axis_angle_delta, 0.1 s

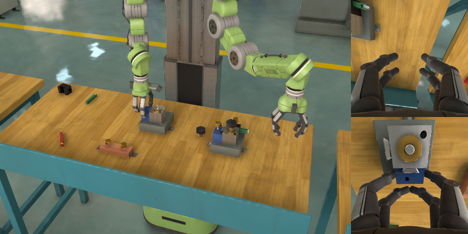R 283 -103 74, 0 0 -100, 100 2 0, 52, tips 19 -33 147, 18 35 147, -18 7 140, -18 -7 140. L 381 502 172, 0 0 -100, -18 98 0, 48, tips 19 32 147, 18 -32 147, -18 -32 147, -18 32 147. Base. Camera 1528 488 991, -77 -28 -57, -32 95 -2

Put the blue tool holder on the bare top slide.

right position: 0.0 0.0 0.2; rotation: -0.32 0.95 0.03 0.1; gripper: 5.3; thumb: 0.0 -0.1 0.0; index: 0.0 0.0 0.0; middle: 0.0 0.1 0.0; ring: 0.0 -0.1 0.0
left position: 0.0 0.0 0.0; gripper: 4.8; thumb: 0.0 0.0 0.0; index: 0.0 0.0 0.0; middle: 0.0 0.0 0.0; ring: 0.0 0.0 0.0
base: 0.0 0.0 0.0
